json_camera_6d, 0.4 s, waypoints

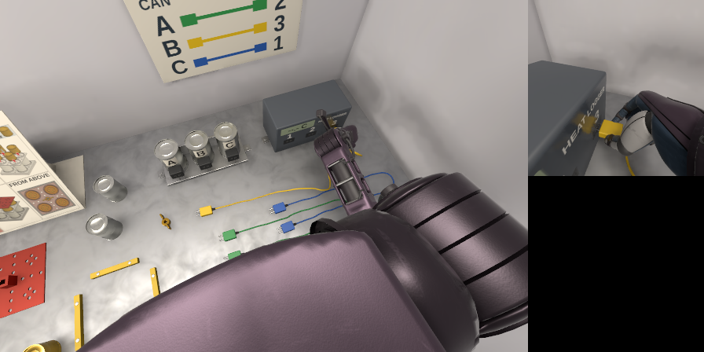R 226 -134 747, -13 -15 98, 97 -22 10, 9, tips 11 26 104, 13 56 105, 5 38 53, -9 36 47, -18 35 43. Base. Head -26 65. Camera 676, 0 -43 -90
{"arm": {"position": [0.226, -0.134, 0.747], "rotation": [-0.204, -0.963, -0.177, 0.970, -0.224, 0.098], "gripper": 0.009, "thumb": [0.011, 0.026, 0.104], "index": [0.013, 0.056, 0.105], "middle": [0.005, 0.038, 0.053], "ring": [-0.009, 0.036, 0.047], "little": [-0.018, 0.035, 0.043]}, "base": [0.000, 0.000, 0.000], "head": [-0.449, 1.132]}

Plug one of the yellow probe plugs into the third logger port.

{"arm": {"position": [0.223, -0.143, 0.751], "rotation": [-0.154, -0.972, -0.179, 0.983, -0.168, 0.068], "gripper": 0.000, "thumb": [0.019, 0.061, 0.084], "index": [0.020, 0.019, 0.084], "middle": [0.005, 0.038, 0.053], "ring": [-0.009, 0.036, 0.047], "little": [-0.018, 0.035, 0.043]}, "base": [0.000, 0.000, 0.000], "head": [-0.448, 1.131]}
